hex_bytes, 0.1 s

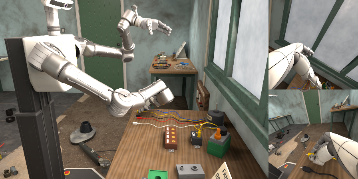R 25 525 1195, -70 71 4, 6 0 100, 0, tips 17 39 134, 17 61 135, 7 47 76, -11 44 68. L 148 34 1187, 39 49 -78, -90 3 -44, 104, tips 9 10 133, 25 -112 135, 7 -113 135, -11 -113 131. Base. Camera 547, -1 30 95, 100 2 0

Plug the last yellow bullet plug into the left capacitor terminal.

82479C7587F478C807FFF7F37BB8267F0841826800800800800800800800800800800800800000800800800800800800800800800800800800800800800
